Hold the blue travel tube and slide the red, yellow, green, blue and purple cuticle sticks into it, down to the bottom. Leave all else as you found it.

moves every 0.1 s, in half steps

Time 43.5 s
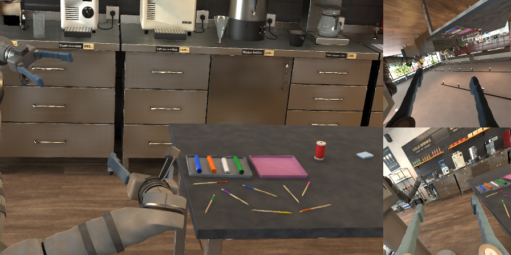C520 R479638544475507597594524523124e417655460 L402619672585507448550459576124e286658668

R500500500500500500460 L500500500500500500460
R497496503505496505460 L499502498499506498460
R492488508510490515460 L494504492498514493460
R484480512522484527500 L492504485494526486500
R479470515530476540500 L485502479487536480460
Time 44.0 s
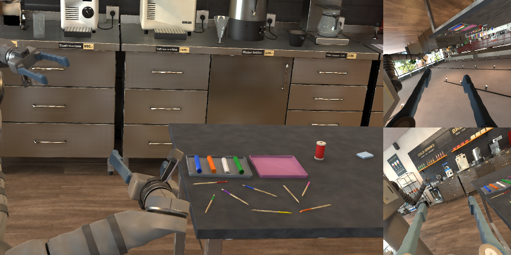C520 R478636545470498595591530529098e419655461 L401619671581503442554458573084e287658668

R479462517540472549460 L483498479475542472460
R483456516548468557460 L481494480459546468460
R487458515554468561460 L481492484445546466460
R493462517558470562460 L484488489433544465500
R499468518556472561460e478568602 L489488495424540468461
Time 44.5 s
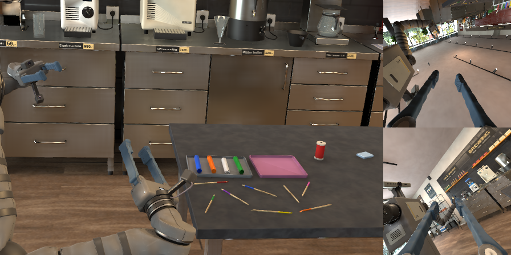C520 R475628548461455580567546559044e420664473 L398618667558466426566467567037e298664665

R505474520554476561479 L494488498417536471500
R508480525551476562500 L501492504413532476500
R513486528547478563500 L506494508412528480500
R519490536543478568500 L513498512410524487500
R527492545538480573500 L521500514408518495500
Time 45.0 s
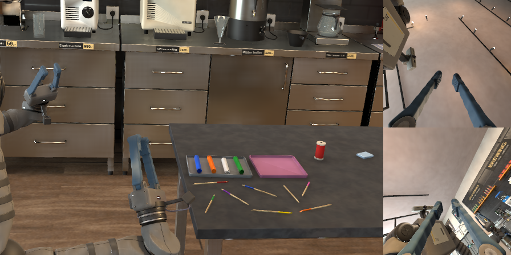C520 R477624554478419554535545582024e413675493 L399616668537421450576495564029e312676648

R536496556529482581500 L535500516409514508500
R546500565520484586500 L547498519411508523500
R554506573510486590500 L563500520415504537500
R560512581500488591500 L578504520418500548500
R566522591491492591500 L596512514422498557500
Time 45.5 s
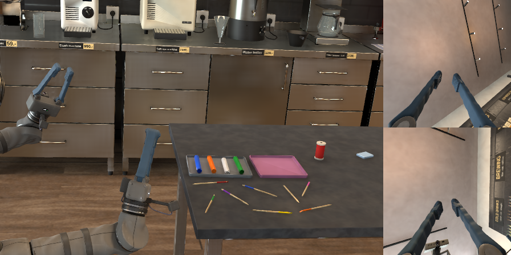C520 R486625568522414545500546589024e396680507 L410616672551414498575543550029e314681622

R570530600483494591500 L610520508427494563500
R569540611476498587500 L621530498434490567500
R569548619469498583500 L626536487439486568500
R568556629463498579500 L631542478450486569500
R569562642456494575500 L637548470459486572500
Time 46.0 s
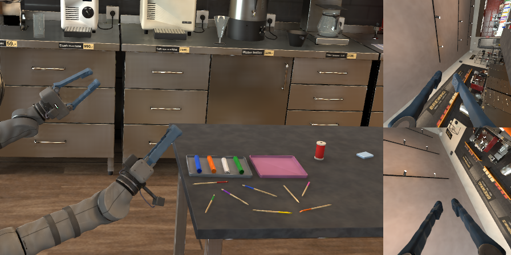C520 R500633590561446559469552580024e389681509 L434622670580449532544586526029e311681612

R568566652452488574500 L644554461471492575500e555500621
R565572655447482572500 L649562450484508581500e578486675
R561576648441478571500 L650568438495526586500
R552582633438476568500e769392459 L640572431503544586500
R546582612432474566500e757370488 L626572429507556581500
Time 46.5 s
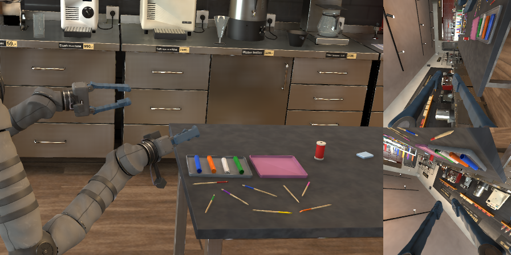C520 R511646621565499576435552556024e427673500 L463633660597498526498599515029e326678641

R536578595430472566500 L605568430506566574500
R527570582428470563500 L587562433501570565500
R518562571427468563500 L573554433495570555500e586364661
R513552564427466563500 L562548434488566542500e577378617
R512546555428466563500 L559542431484560527500e568406575
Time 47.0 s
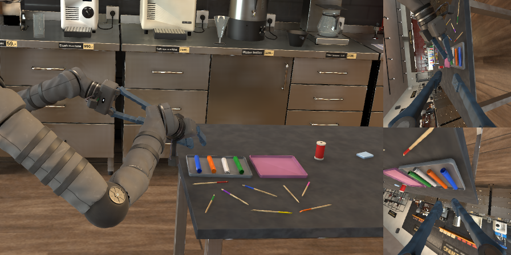C520 R516659637538557573409536520024e464648511 L480645645592534483469593520029e344656675

R510540546435466563500 L557538431482554512500e561434542
R503532534444468559500 L553536436482542499500
R496522522454472552500 L546532448484532491500
R492512514468480539500 L534526466489520489500
R492506508478486525500 L524518480
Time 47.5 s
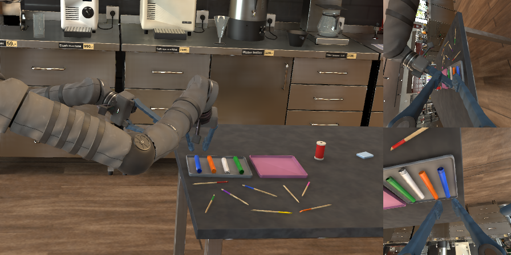C520 R516665643501585553400504495024e475628536 L489652634585530457475595517029e354649679

R495504503 L513512491498504493500
L505506495
hold
hold
hold
R499510502
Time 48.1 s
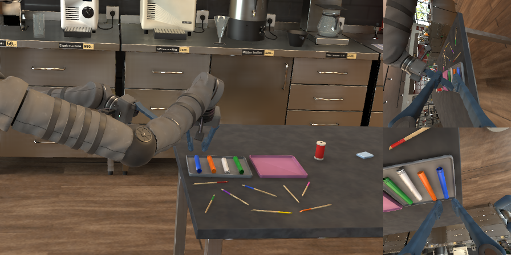C520 R516666643497587550400500493024e476625540 L490653633585528456477596517029e354650678

R499520504
R498534506
R498540506
R500542508
R500538506
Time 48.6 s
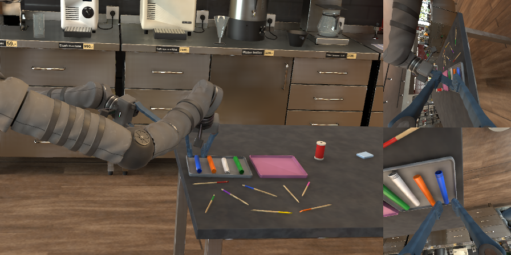C520 R516672645497587550400500493024e475627541 L490653633585528456477596517029e354650678

R500530506
R498522506
R499516504
hold
R499506502
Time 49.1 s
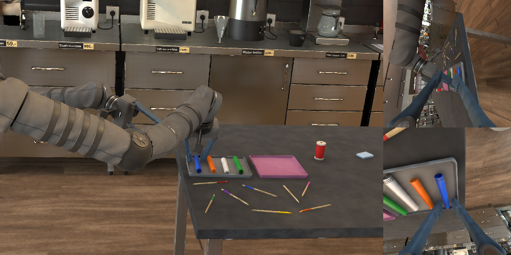C520 R516675645497587550400500493024e474628543 L490653633585528456477596517029e354650678

hold
R500504500500500500476
hold
hold
R500504500
hold
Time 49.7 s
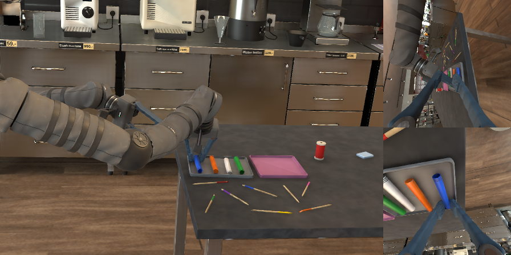C520 R516676645497587550400500493014e473629543 L490653633585528456477596517029e354650678

hold
hold
hold
hold
R499478502
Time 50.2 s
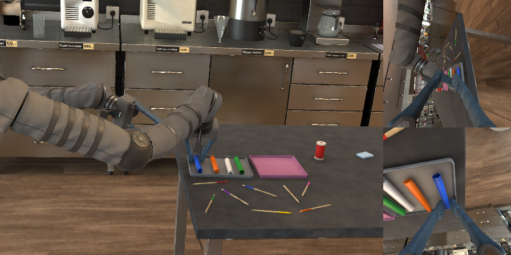C520 R516676645497587550400500493014e473629543 L490653633585528456477596517029e354650678

R498454501499502504500
R493430496500512516500
R487422488498524531500
R480430482497538547500
R475442478499548556500
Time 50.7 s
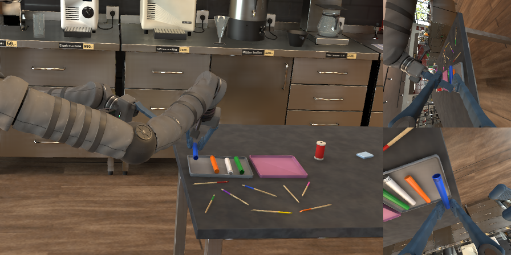C520 R513663644490586550401484506014e476624542 L490653633585528456477596517029e354650678

R473456476503554563500
R473468476509556565500
R473476476515556566500
R475482477519556566500
R475486478524558563500
